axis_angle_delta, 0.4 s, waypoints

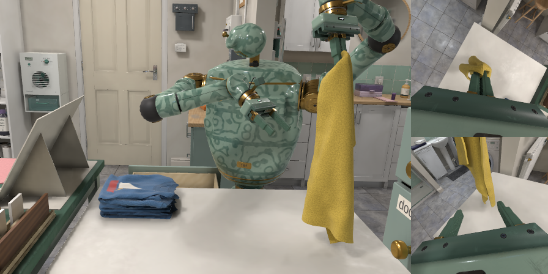R 402 147 1091, 38 77 -51, 90 -44 2, 78. L 496 295 1301, 36 23 -90, 60 -80 4, 3. Base. Camera 1472 258 1346, -92 -29 -26, -31 95 3

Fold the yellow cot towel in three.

right position: 2.8 3.6 4.0; rotation: 0.58 -0.25 0.77 8.5; gripper: 5.8
left position: 0.0 0.0 0.0; gripper: 0.5
base: 0.0 0.0 0.0
